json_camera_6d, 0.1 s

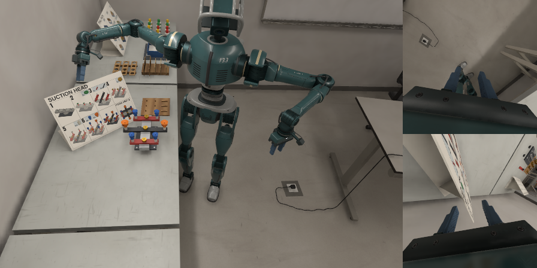R -628 -287 1351, -13 99 7, 63 14 -77, 55. L 358 78 1250, -8 70 71, -87 30 -39, 40. Base. Camera 1970, 7 -69 -72
{"right": {"position": [-0.628, -0.287, 1.351], "rotation": [0.767, 0.059, 0.639, 0.628, 0.137, -0.766], "gripper": 0.055}, "left": {"position": [0.358, 0.078, 1.250], "rotation": [0.486, 0.651, -0.584, -0.870, 0.302, -0.389], "gripper": 0.040}, "base": [0.000, 0.000, 0.000]}

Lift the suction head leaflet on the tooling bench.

{"right": {"position": [-0.627, -0.285, 1.353], "rotation": [0.766, 0.059, 0.640, 0.628, 0.138, -0.766], "gripper": 0.055}, "left": {"position": [0.358, 0.078, 1.250], "rotation": [0.486, 0.650, -0.584, -0.871, 0.302, -0.389], "gripper": 0.040}, "base": [0.000, 0.000, 0.000]}
